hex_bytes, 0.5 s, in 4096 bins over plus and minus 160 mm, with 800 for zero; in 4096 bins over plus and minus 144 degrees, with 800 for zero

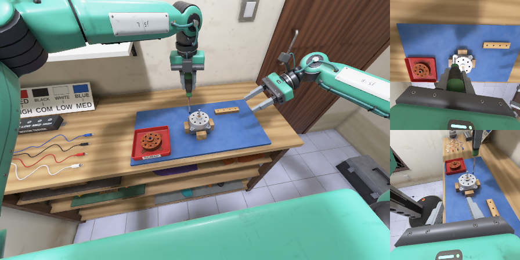R 209 347 420, -80 58 -15, -18 0 98, 58. L -25 315 486, 0 100 0, 100 0 1, 29. Base. Head -10 50. Camera 549, 0 77 64, 100 0 0

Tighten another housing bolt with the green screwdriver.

8008008008008008007827FD8037FD802800685FFF800800800800800
